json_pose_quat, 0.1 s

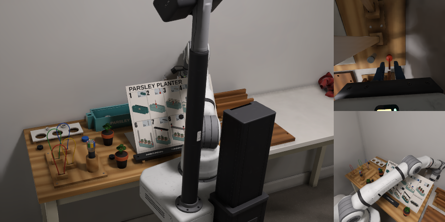R 667 -386 80, 1 0 -100, 98 -18 1, 26. Base. Camera -875 784 984, 74 -49 -46, -55 -84 3
{"arm": {"position": [0.667, -0.386, 0.080], "rotation": [0.002, 0.768, 0.641, 0.003], "gripper": 0.026}, "base": [0.000, 0.000, 0.000]}

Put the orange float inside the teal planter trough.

{"arm": {"position": [0.668, -0.386, 0.080], "rotation": [0.006, 0.768, 0.641, 0.000], "gripper": 0.000}}
